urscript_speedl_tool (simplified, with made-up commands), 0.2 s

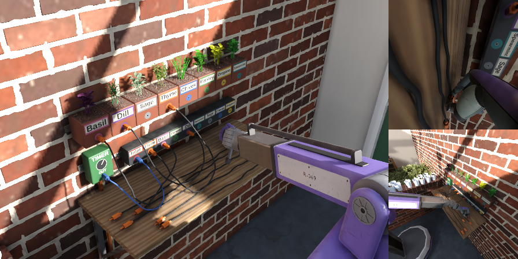R 178 866 1315, 60 57 56, -70 4 72, 0, tips 15 37 121, 16 64 122, 7 33 80, -8 30 73, -16 31 63. Base. Camera 878, 0 53 85, 100 0 0

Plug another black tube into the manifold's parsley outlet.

speedl(in_tool([-0.029, -0.001, -0.013, 0.00, 0.00, 0.00]), a=5)
rq_move(255)
set_thumb([-0.005, 0.009, -0.001])
set_index([0.000, -0.012, -0.005])
set_middle([0.000, -0.004, -0.017])
set_ring([0.001, -0.004, -0.014])
set_little([-0.002, -0.001, -0.014])
set_base([0.000, 0.000, 0.00])
